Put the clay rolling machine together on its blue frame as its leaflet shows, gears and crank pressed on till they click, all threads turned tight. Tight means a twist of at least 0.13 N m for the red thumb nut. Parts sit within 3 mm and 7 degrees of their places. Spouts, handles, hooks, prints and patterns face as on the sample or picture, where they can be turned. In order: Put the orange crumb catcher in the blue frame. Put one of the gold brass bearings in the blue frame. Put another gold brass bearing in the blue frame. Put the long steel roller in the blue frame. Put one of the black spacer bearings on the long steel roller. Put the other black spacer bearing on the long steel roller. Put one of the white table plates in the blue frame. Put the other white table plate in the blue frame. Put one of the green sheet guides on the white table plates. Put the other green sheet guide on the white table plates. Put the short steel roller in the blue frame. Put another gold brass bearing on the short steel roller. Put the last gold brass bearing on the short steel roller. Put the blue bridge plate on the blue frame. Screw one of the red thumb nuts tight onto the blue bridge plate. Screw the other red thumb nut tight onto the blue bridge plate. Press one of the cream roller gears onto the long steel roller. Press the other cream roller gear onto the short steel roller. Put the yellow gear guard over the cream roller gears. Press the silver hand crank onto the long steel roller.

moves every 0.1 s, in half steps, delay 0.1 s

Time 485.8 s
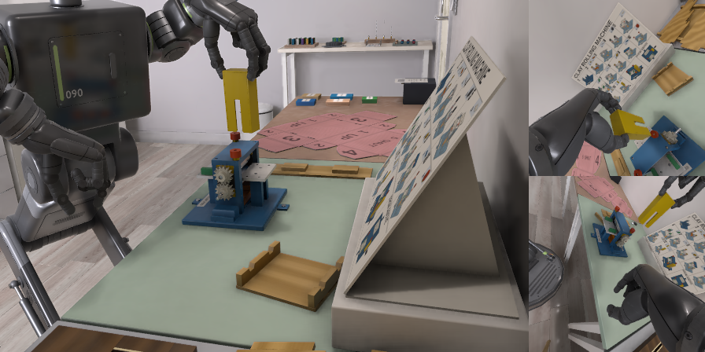C520 R429569421500600500583500556014t515526624i515567626m507544574r490540566l479539559e337542403 L484530463510598515409503542045t515484624i524424625m507423625r490460560l480462556e501471529

L461538490500476500500e464490447
R500498503 L482550496500490503500e487512464
L497544502e502518480
L501532504500500500500
L500516503
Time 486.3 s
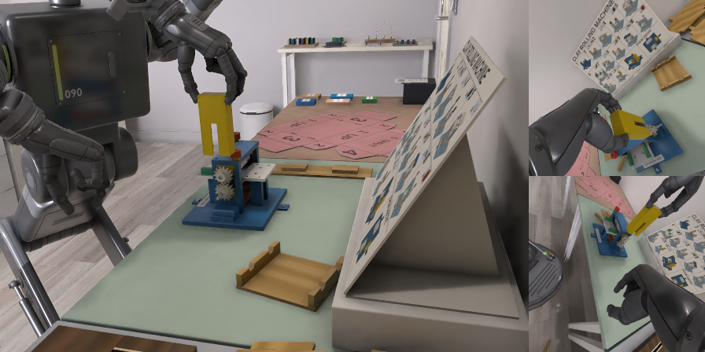C520 R429569421500600500583500556014t515526624i515567626m507544574r490540566l479539559e337542403 L477540461507598516404502528045t515484624i524424625m507423625r490460560l480462556e497472520

hold
hold
hold
hold
hold
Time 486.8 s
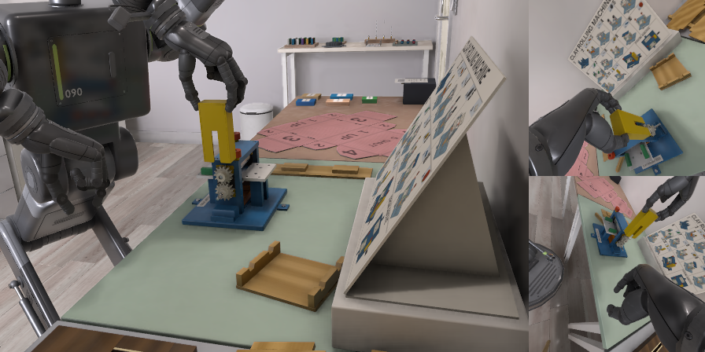C520 R429569421500600500583500556014t515526624i515567626m507544574r490540566l479539559e337542403 L477542461507598517404502528045t515484624i524424625m507423625r490460560l480462556e497472519

L501498504
L502498506
hold
hold
hold
L500504497500496500500
